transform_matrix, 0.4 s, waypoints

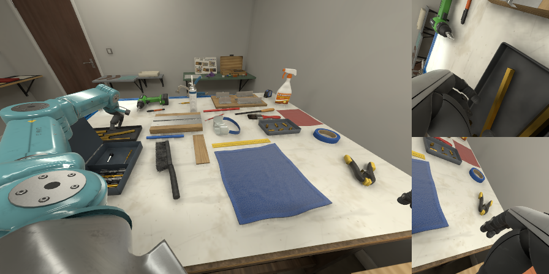R 457 -123 186, 0 0 -100, 100 0 0, 96, tips 15 -12 123, 21 106 124, 4 106 125. L 254 837 53, -41 9 -91, -58 -79 18, 34, tips 16 -17 108, 15 -88 123, 6 -44 75. Base. Head 44 35. Camera 138 61 441, 59 57 -58, 69 -72 0
right matrix: 0.000 1.000 0.000 0.457 1.000 0.000 0.000 -0.123 0.000 0.000 -1.000 0.186; gripper: 0.096; thumb: 0.015 -0.012 0.123; index: 0.021 0.106 0.124; middle: 0.004 0.106 0.125
left matrix: 0.705 -0.580 -0.407 0.254 -0.603 -0.793 0.087 0.837 -0.373 0.184 -0.909 0.053; gripper: 0.034; thumb: 0.016 -0.017 0.108; index: 0.015 -0.088 0.123; middle: 0.006 -0.044 0.075
base: 0.000 0.000 0.000
head: 0.767 0.618

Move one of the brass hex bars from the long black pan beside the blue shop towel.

left matrix: 0.796 -0.509 -0.327 0.256 -0.508 -0.856 0.096 0.844 -0.328 0.090 -0.940 0.047; gripper: 0.024; thumb: 0.017 -0.022 0.106; index: 0.016 -0.083 0.122; middle: 0.006 -0.044 0.074
